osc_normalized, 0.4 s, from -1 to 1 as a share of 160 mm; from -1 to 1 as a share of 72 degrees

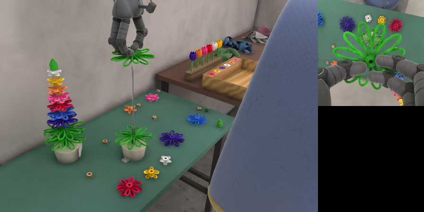R 579 91 393, -1 -1 -100, -34 94 0, 7, tips 0 -19 159, 15 17 161, -15 5 158. Camera -119 553 674, 67 -56 -49, -63 -78 3

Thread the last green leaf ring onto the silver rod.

[0.002, 0.011, -0.109, 0.000, 0.000, 0.000, 1.00, 0.000, 0.000, 0.000, 0.000, 0.000, 0.000, 0.000, 0.000, 0.000]
